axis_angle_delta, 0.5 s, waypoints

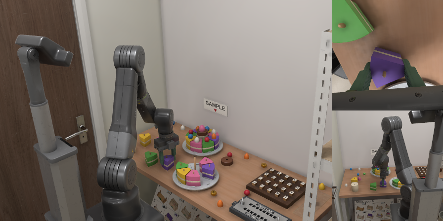R 431 153 37, 0 0 -100, 99 -16 0, 53. Base. Camera -555 -1050 999, 58 70 -41, 75 -66 -7

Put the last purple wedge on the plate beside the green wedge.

position: 0.5 -1.8 4.7; rotation: 0.00 0.01 -1.00 26.6; gripper: 4.3
